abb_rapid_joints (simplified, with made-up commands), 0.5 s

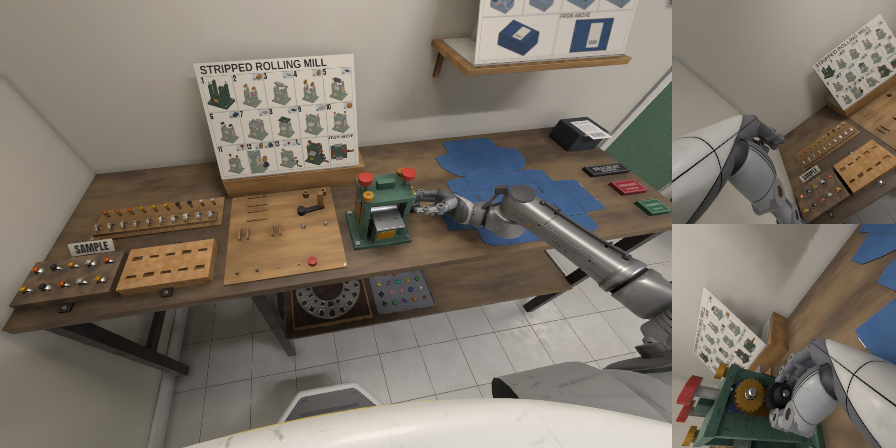R joints 8 60 -18 98 134 -37 26, 573 -299 76, 0 100 -1, 94 0 -34, 34, tips 14 24 134, 26 74 136, 7 75 135, -11 46 60. L joints 0 89 47 122 95 -98 32, 435 516 446, 0 0 -100, -100 0 0, 104, tips 9 10 133, 25 -112 135, 6 -113 135, -11 -113 131. Torso joints 715. Base. Head -9 51. Camera 128 -12 599, 61 -10 -78, -16 -99 0
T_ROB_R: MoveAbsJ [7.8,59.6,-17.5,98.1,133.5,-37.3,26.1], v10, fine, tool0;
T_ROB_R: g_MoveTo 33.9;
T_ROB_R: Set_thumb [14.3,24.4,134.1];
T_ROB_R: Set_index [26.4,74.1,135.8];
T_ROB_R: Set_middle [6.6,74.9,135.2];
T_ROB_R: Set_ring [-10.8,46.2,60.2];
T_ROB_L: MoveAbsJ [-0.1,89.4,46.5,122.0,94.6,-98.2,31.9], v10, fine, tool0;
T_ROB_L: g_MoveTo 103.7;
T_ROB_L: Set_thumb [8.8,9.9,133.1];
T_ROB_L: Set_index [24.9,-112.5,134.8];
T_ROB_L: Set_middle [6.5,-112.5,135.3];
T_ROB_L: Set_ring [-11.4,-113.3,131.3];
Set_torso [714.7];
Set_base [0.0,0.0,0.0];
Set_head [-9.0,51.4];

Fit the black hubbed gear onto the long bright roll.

T_ROB_R: MoveAbsJ [8.2,59.6,-18.9,99.9,132.4,-35.1,27.4], v30, fine, tool0;
T_ROB_R: g_MoveTo 18.9;
T_ROB_R: Set_thumb [16.3,45.4,129.1];
T_ROB_R: Set_index [24.0,62.4,132.9];
T_ROB_R: Set_middle [6.7,66.5,132.7];
T_ROB_R: Set_ring [-10.8,46.0,60.4];
